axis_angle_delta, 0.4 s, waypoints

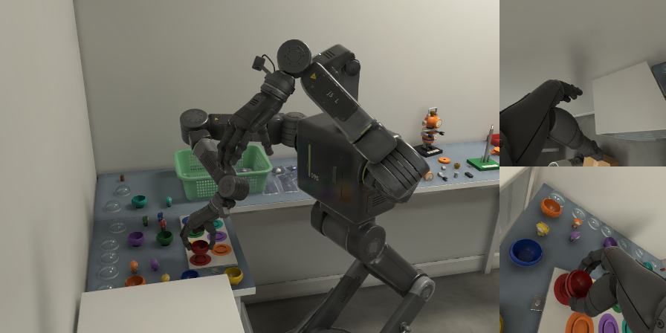R 417 -171 64, 0 0 -100, 81 -58 0, 49, tips 15 15 124, 24 79 125, 7 79 125, -10 43 56, -22 42 51. L 484 199 516, 0 0 -100, -100 0 0, 96, tips 15 12 123, 21 -106 124, 4 -106 125, -13 -107 122, -28 -104 102. Base. Camera 1013 1034 952, -49 -76 -42, -84 54 0

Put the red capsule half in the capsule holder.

right position: 0.1 0.0 -0.8; gripper: 3.4; thumb: 0.1 2.1 -0.3; index: -0.1 -1.0 -0.1; middle: 0.0 -1.1 -0.2; ring: 0.0 0.0 0.0; little: 0.0 0.0 0.0
left position: 0.0 0.0 0.0; rotation: 0.71 -0.71 0.07 0.1
base: 0.0 0.0 0.0
